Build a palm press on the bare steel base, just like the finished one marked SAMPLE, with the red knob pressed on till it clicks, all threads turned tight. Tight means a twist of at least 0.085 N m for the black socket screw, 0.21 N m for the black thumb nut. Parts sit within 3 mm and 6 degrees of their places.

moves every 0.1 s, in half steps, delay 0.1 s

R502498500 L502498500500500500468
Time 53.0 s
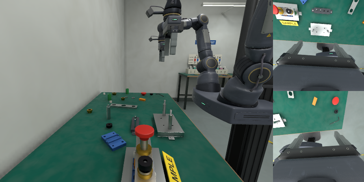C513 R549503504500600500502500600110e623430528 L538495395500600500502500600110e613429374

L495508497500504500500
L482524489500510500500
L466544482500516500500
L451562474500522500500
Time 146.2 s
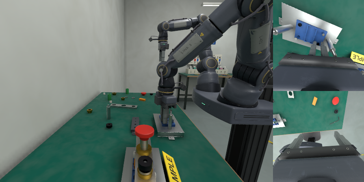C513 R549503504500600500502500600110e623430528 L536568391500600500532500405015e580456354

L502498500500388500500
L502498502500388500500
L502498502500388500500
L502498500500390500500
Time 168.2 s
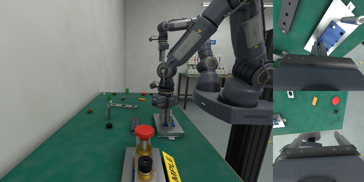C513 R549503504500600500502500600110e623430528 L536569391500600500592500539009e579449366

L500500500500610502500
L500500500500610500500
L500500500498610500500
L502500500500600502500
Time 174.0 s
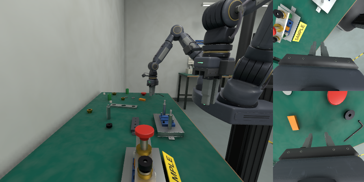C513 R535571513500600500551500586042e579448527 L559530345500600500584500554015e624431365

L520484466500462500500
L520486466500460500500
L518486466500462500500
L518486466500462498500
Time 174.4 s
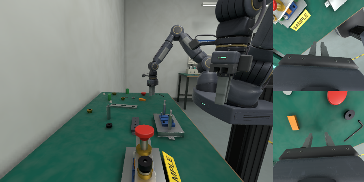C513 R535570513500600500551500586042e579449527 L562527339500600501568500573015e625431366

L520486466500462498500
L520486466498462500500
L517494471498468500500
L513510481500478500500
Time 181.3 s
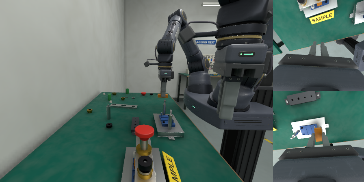C513 R539546410500600500505500600023e563443467 L550527317500600500536500593015e607431355

R516580451498492500500
R511574472
R504554487e481530473
R502526498
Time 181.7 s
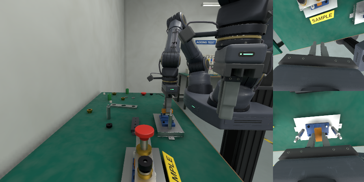C513 R541560400500600500500500600023e559450457 L549527317500600500536500593015e607431355

hold
hold
hold
hold
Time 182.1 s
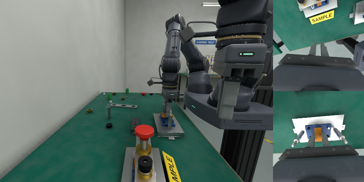C513 R542564400500600500500500600023e558452456 L550527317500600500536500593015e607431355

R500502502500502500500
R500506502
R500508502500502500500
R500508502
R500508502
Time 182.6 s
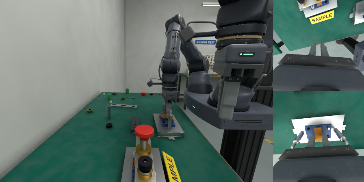C513 R541565400500600500501500600023e557453455 L550527317500600500536500593015e607431355

R502508502
R502508502
R502506502
R502504502
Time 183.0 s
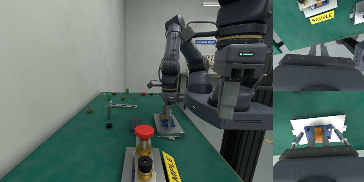C513 R541567400500600500501500600023e557454454 L550527317500600500536500593015e607431355

R502498502
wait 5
R500498502500500500511
hold
hold
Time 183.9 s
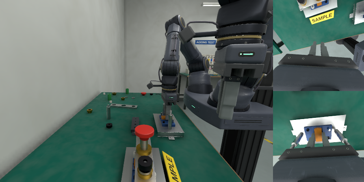C513 R541567400500600500501500600023e557454454 L550527317500600500536500593015e607431355

R502500502
hold
hold
R502494502
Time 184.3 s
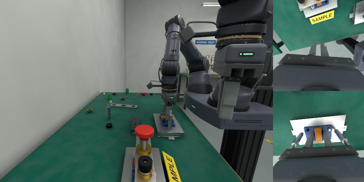C513 R541567400500600500501500600034e557454454 L550527317500600500536500593015e607431355

R500474502
R497454505
R483436519500496500500
R466432537500494500500
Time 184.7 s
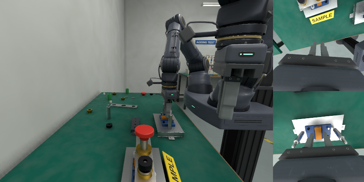C513 R540561400500600500501500600034e559450459 L550527317500600500536500593015e607431355

R449446554500490500500
R437468566500488500500
R428490574500486500500
R426506574500486500500
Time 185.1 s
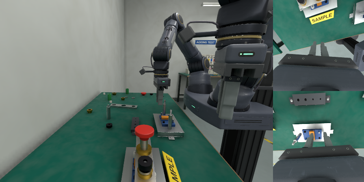C513 R531552410500600500495500600034e557447468 L550527317500600500536500593015e607431355

R424512576500486502500
R424514576500486502500
R424514576500486500500
R423514579500486500500
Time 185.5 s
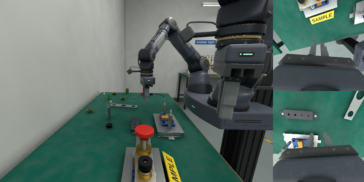C513 R515554426500600500484500599034e551450479 L550527317500600500536500593015e607431355

R426512576500486502500
R424512576500486502500e472534546
R426512574500486500500
R426514576500486500500
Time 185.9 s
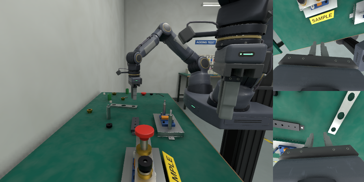C513 R496557444500600500473500596034e544458491 L550527317500600500536500593015e607431355

R426514574500486502500
R424512576500486502500
R424512576500486500500
R424514576500486500500
